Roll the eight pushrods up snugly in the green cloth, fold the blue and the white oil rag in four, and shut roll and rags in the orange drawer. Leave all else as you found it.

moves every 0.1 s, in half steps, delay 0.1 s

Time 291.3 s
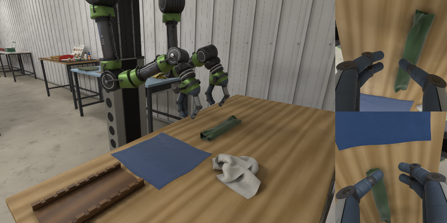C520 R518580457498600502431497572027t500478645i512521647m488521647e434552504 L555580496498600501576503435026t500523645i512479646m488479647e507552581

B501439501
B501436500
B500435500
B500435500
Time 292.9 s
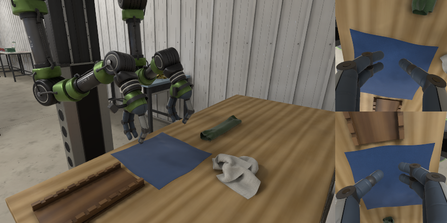C520 R473580408498600502431497572027t500478645i512521647m488521647e387552452 L511580447498600501577503436026t500523645i512479646m488479647e460552530

hold
hold
hold
hold
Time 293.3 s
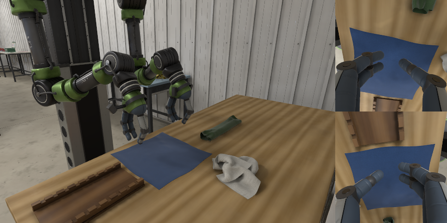C520 R473580407498600502431497572027t500478645i512521647m488521647e387552452 L510580446498600502577503436026t500523645i512479646m488479647e460552529

R499508502 L500508500i500499500m500499500
R499520502 L501520498
R498542499 L501542496500502500500
R497560498 L502560494500504500500
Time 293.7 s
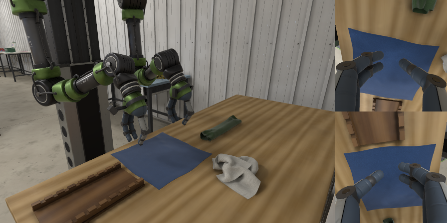C520 R473582407498600502431497572027t500478645i512521647m488521647e387552452 L510582446498600502576503436027t500523645i512478646m488479647e460552529

R497574498 L502572491
R498576499 L504576491500504500500
R498572499 L504572491498504499500
R498562499 L503562492
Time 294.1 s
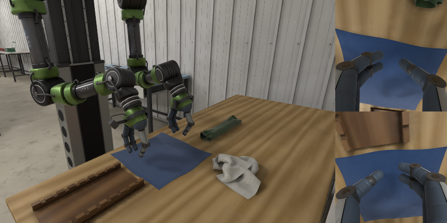C520 R473593407498600502431497572027t500478645i512521647m488521647e385552453 L511593445498600502575503434027t500523645i512478646m488479647e459552530

R497550500 L501548496
R497536500 L498536499
R497526500 L499526502
R499518502 L499520502
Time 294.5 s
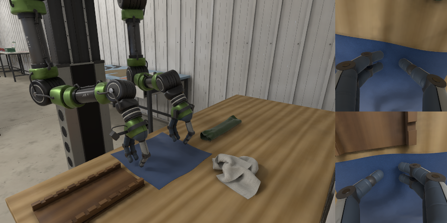C520 R473601406498600502431497572027t500478645i512521647m488521647e383552454 L511601444498600502574502433027t500523645i512478646m488479647e459552531

R499514502 L499516502
R499512502 L499512502
R499508502 L499508502
R499506502 L499506502
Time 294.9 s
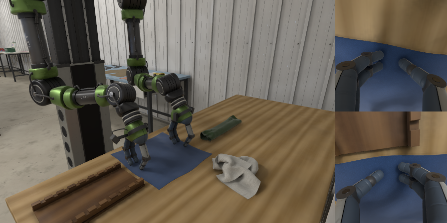C520 R473604406498600502431498572026t500478645i512521647m488521647e383552454 L511604444498600501574502433027t500522645i512478646m488479647e459552531

hold
Lt500501501
Rt500499501
Li500501500
Ri500501500
Rt500498501 Lt500502501
Rt500504500i500495500m500495500 Lt500496501i500505500m500505500
Ri500495500
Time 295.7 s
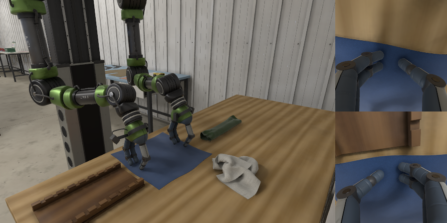C520 R473604406499600501431498572026t500478645i512522647m488521647e383552454 L512604444499600501574501433026t500521645i512479646m488478647e459552531

Rt500504500 Lt500496500m500505500
Rt500504500i500495500m500495500 Lt500495500i500505500m500505500
Rt500504500i500495500m500495500 Lt500495500i500505500m500505500
Ri500495500m500495500 Lm500505500
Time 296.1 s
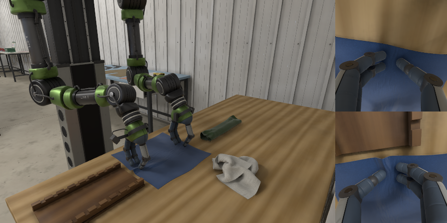C520 R473604406499600501431498572017t500482645i512517647m488516647e383552454 L512604444499600501574501433017t500518645i512483646m488484647e459552531

Rt500504501i500495500m500495500 Lt500495500i500505500m500505500
Ri500495500m500495500 Lt500496500i500505500m500505500
Rt500504501i500495500m500495500 Lt500496500i500505500m500505500
Rt500505500i500495500m500495500 Lt500496500i500505500m500505500
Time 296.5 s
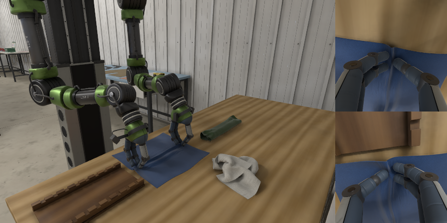C520 R473604406499600501431498572009t500486645i512512647m488512647e383552454 L512604444499600501574501433007t500513645i512488646m488489647e459552531

Rt500505500i500495500m500495500 Lt500496500i500505500m500505500
Rt500505500i500495500m500495500 Lt500496500i500505500m500505500
Rt500505500i500495500m500494500 Lt500501500i500505500m500506500
R497506500t500501500i500494500m500494500 Li500506500m500506500
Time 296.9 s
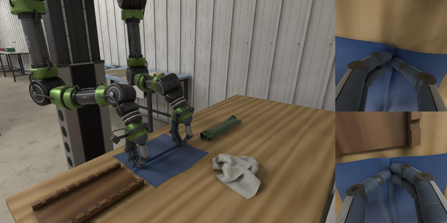C520 R473604406499600501431498572000t500491645i512507647m488506647e383552454 L512604444499600501574502433000t500509646i512493647m488494647e459552531

Rt500502499i500498499m500498499 Li500506499
Rt500507497i500494497m500495497 Lt500497499i500502499m500503499
Rt500511495i500492496m500492496 Lt500491497i500504497m500505497
Rt500513494i500490495m500490495 Lt500488495i500507496m500508495
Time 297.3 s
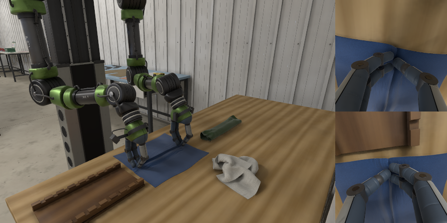C520 R473604407499600501431498572000t500491646i512505647m488504647e383552454 L511604444498600501574502433000t500512646i512496647m488497647e459552531

Rm500490496 L499506502502500501500t500487495i500508496
Rt500512495i500491496
Lm500509496
R496506502502500501500
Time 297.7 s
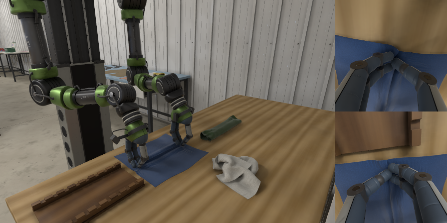C520 R473604406499600502431498572000t500493645i512504646m488504647e383552454 L511604444498600501574502433000t500509645i512496646m488497647e459552531

L498506503502500501500
hold
R497506500502500504500 L498506503503500502500
hold
L499506502503500502500
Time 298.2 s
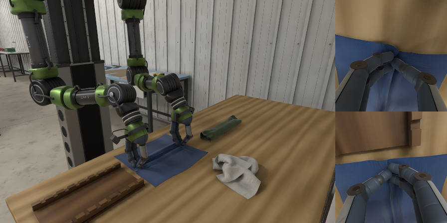C520 R473604406498600502431497572000t500493645i512504646m488504647e383552454 L511604444498600502574503433000t500509645i512496646m488497647e459552531

R496506502503500502500 L499506502503500502500
hold
hold
hold
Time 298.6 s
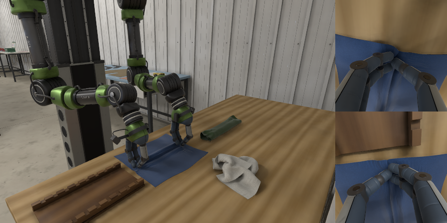C520 R473604406497600503431496572000t500493645i512504646m488504647e384552453 L511604444497600503574504433000t500509645i512496646m488497647e459552530

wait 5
R496504502 L499504504
R496500502 L499500504
R498496503 L499496504
R499490502 L500490503500500500500
R499484502498500499500 L500482503
R500478500 L500478503498500499500
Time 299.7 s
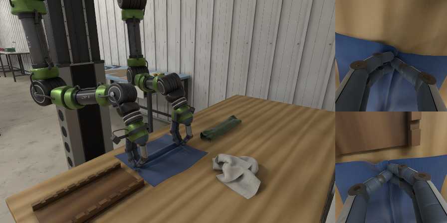C520 R473603406497600504431495572000t500495645i512502646m488504647e384552453 L512603444497600503574505433000t500508645i512496646m488497647e459552530

R499476502497500498500 L500476503
R502476501 L502476501498500499500
R502478501 L500476500498500499500
R502478501498500499500 L501478498
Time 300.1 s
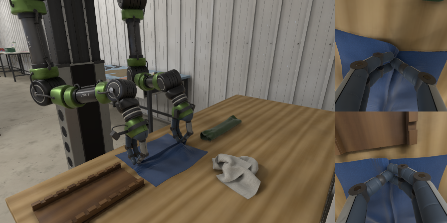C520 R473600406498600503431497572000t500496644i512502646m488502646e384552453 L512600444497600502574504433000t500508645i512496646m488497647e459552530

R502478501 L501478498497500498500
R502480501498500499500 L502480501
R500484500 L500484503
R500488500498500499500t500505498i500497499m500497498 L500488503
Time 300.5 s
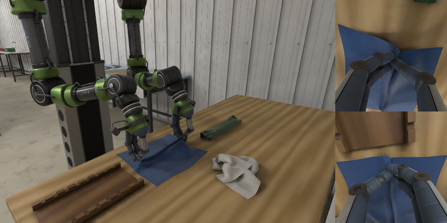C520 R474597406498600502431497572000t500496644i512502646m488502646e384552453 L512597444498600501574502433000t500508645i512496646m488497647e459552530

Rt500501500i500499500m500500499
R499496502t500501500i500501500
Rt500501500i500499500
hold
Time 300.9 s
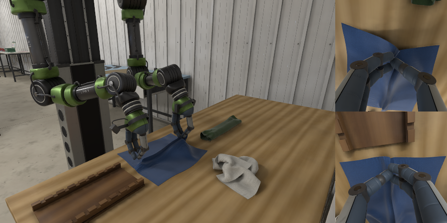C520 R474595406499600501431498572000t500495645i512504646m488504646e384552453 L513595444498600501574502433000t500508645i512496646m488497647e459552530

hold
Ri500499499
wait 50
R499500502t500501499m500499499
R500500503t500495500i500505500m500505500
R501502506t500487500i500513500m500513500
R502504507t500483501i500517501m500517501
R503506510
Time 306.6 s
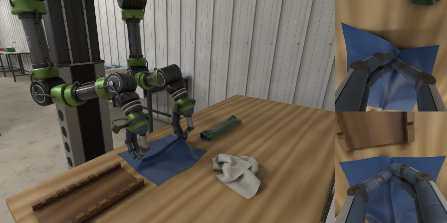C520 R474595406499600501431498572000t500491645i512507646m488507646e384552453 L512595444498600501574502433000t500508645i512496646m488497647e459552530

R503506510
R503506510i500504500
R504506508
R504508508502500501500
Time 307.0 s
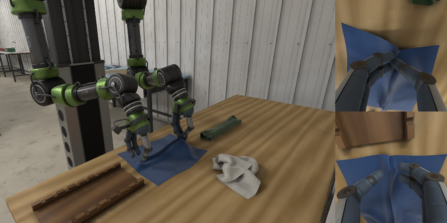C520 R475596408499600501431498572026t500478646i512521647m488521647e384552453 L512595444498600501574502433000t500508645i512496646m488497647e459552530

R502508507
R501512506
R501514506
R499514504
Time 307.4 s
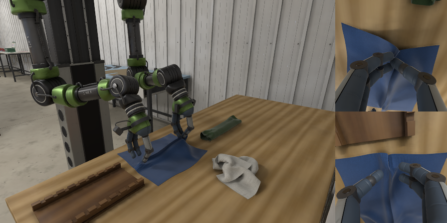C520 R475598409498600502431497572027t500477646i512522647m488521647e385552453 L513595444498600501574502433000t500508645i512496646m488497647e459552530

R500516503
R499516502
R499516502
R499514502
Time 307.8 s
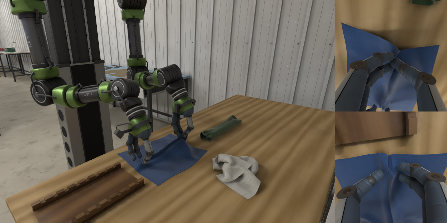C520 R476601409498600502431497572027t500477646i512522647m488521647e385552453 L512595444498600501574502433000t500508645i512496646m488497647e459552530

R499514502
R499512502
R499512502
R499508502
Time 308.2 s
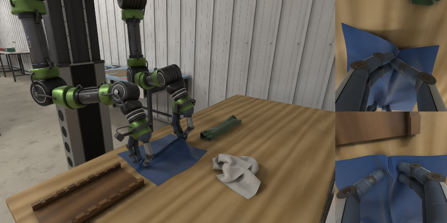C520 R476603409498600502431497572027t500477646i512522647m488521647e385552453 L513595444498600501574502433000t500508645i512496646m488497647e459552530

R499506502
hold
Rt500499500
Rm500500499
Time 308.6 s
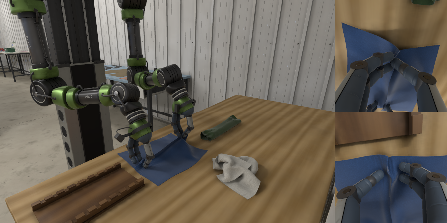C520 R476604409498600502431498572027t500478646i512522647m488521647e385552453 L512595444498600501574502433000t500508645i512496646m488497647e459552530

Ri500499500
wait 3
Rt500504500i500494499m500496500
Ri500495500
Ri500495500
Rt500504500i500496500m500496500
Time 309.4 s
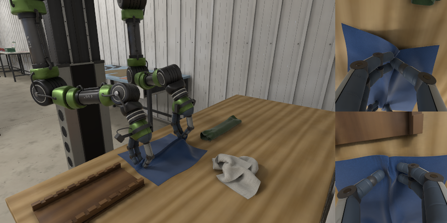C520 R476604409498600501431498572021t500480645i512518646m488518646e385552453 L513595444498600501574502433000t500508645i512496646m488497647e459552530

Rt500504500i500495500m500496500
Rt500504500i500495500m500496500 L497498500
Rt500504500i500495500m500496500
Rt500504500i500495500m500496500
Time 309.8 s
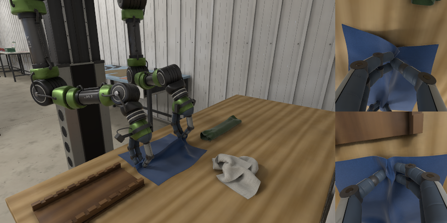C520 R476604409498600502431498572013t500483645i512513646m488514646e385552453 L512595444498600501574502433000t500508645i512496646m488497647e459552530

Rt500504500i500495500m500496500
Rt500504500i500495500m500496500
Rt500505500i500495500m500496500
Ri500495500m500496500
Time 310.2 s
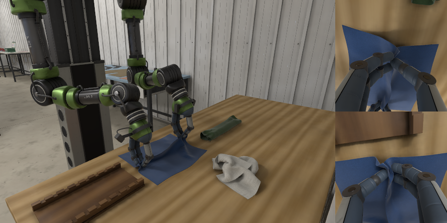C520 R476604409498600502431498572006t500486645i512508646m488510646e385552453 L512595444498600501574502433000t500508645i512496646m488497647e459552530

Rt500505500i500495500m500496500
Rt500505500i500495500m500495500
Ri500495500m500495500
Rt500502500m500494500
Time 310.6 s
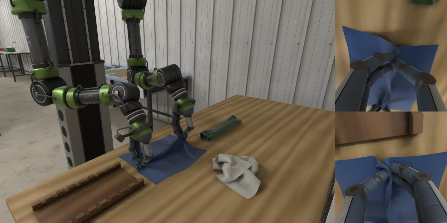C520 R476604409499600501431498572000t500489646i512505647m488507647e385552453 L512595444498600501574502433000t500508645i512496646m488497647e459552530

Ri500499499m500493499
Rt500509496i500493497m500494497
Rt500515493i500489495m500490495
Rt500520490i500484492m500487492
Ri500485493m500486493
hold
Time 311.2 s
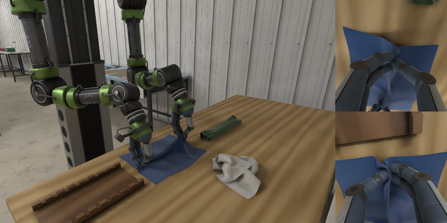C520 R476604409498600502431498572000t500489646i512505647m488505647e385552453 L512595444498600501574502433000t500508645i512496646m488497647e459552530

hold
hold
R496506502502500501500
hold
R496506502503500502500
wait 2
R496506502503500502500
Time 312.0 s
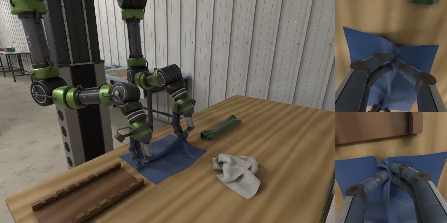C520 R476604409498600502430497572000t500489646i512505647m488505647e385552453 L512595444498600501574502433000t500508645i512496646m488497647e459552530

hold
hold
hold
hold
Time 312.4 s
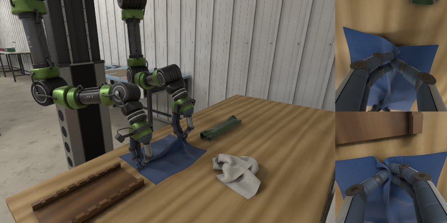C520 R476604409497600503430496572000t500489646i512505647m488505647e386552453 L512595444498600501574502433000t500508645i512496646m488497647e459552530

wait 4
R496504502
R496502502
R496496499
R496488499498500499500
R495482496
R496476495
R496476495498500499500
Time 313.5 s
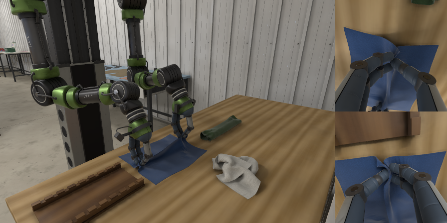C520 R475602408497600503430496572000t500489646i512505647m488505647e385552453 L512595444498600501574502433000t500508645i512496646m488497647e459552530

R498476496
R498476496497502498500
R498478496
R497482498
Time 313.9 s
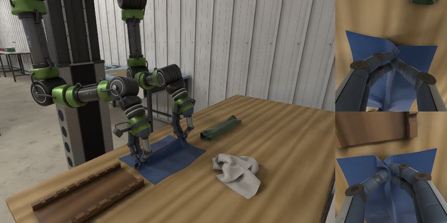C520 R475598407498600502431497572000t500489646i512505647m488505647e385552453 L512595444498600501574502433000t500508645i512496646m488497647e459552530

R498486499498500499500
hold
hold
hold
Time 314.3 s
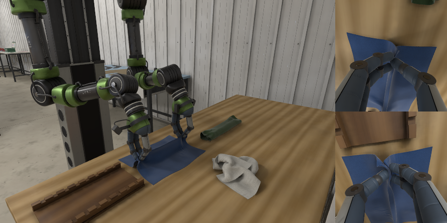C520 R475596407499600501431498572000t500489646i512505647m488505647e385552453 L512595444498600501574502433000t500508645i512496646m488497647e459552530

hold
R500496500500498500500 L500496503
R503492500 L502492501501498498500
R507486498500496500500 L504486501500496497500
R511480496498494499500 L507480500498494499500
R515472494498490499500 L509474502498492499500
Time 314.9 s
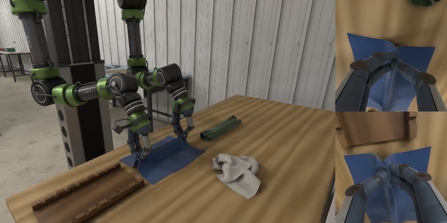C520 R476595407499600501430498571000t500489646i512505647m488505647e386552453 L513594444499600501575502434000t500508645i512496646m488497647e460552530

R518468493498490499500 L509470502500488500500
R520464493498488499500 L512466501500488500500
R522462491498488499500 L513464500500488500500
R523462492500488500500 L514464501500488497500
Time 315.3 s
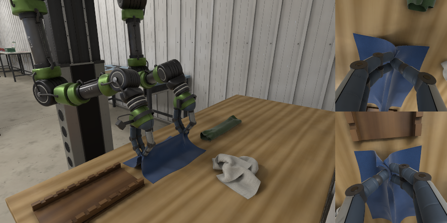C520 R479591406499600500426499568000t500489646i512505647m488505647e388552451 L514590444499600501578501438000t500508645i512496646m488497647e460552528

R524462491500488500500 L513464500500488497500
R524466491500490500500 L514466501500490497500
R527466490500492497500 L514468501500492500500
R528470489 L517470500500494500500
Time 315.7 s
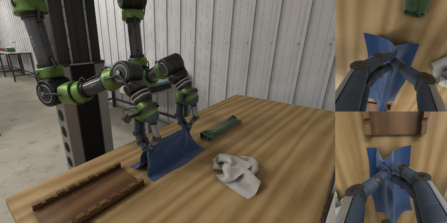C520 R483585404499600500422499563000t500489646i512505647m488505647e393551449 L517584443500600500582500443000t500508645i512496646m488497647e462552526

R531472488500496500500 L517472500
R532474487500498500500 L520474500
R535474486 L520476500
R534474485 L520478500
